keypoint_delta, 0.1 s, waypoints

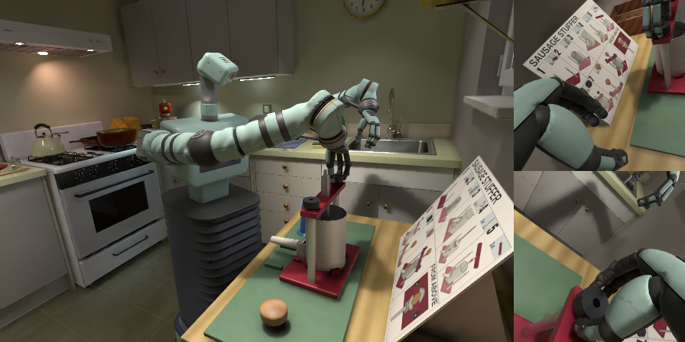R 194 228 686, -1 100 1, 68 0 73, 32, tips 12 17 104, 18 60 105, 3 61 105. L 342 187 910, -33 94 -9, -27 0 96, 39, tips 13 -13 104, 18 -65 106, 4 -65 105. Base. Camera 448, -2 28 96, 100 6 0

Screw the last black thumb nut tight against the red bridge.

R500500501505500519495500477t502515497i499492498m501497500 L499500500499499504501499495t500500500i500499500m500499500 B500500500
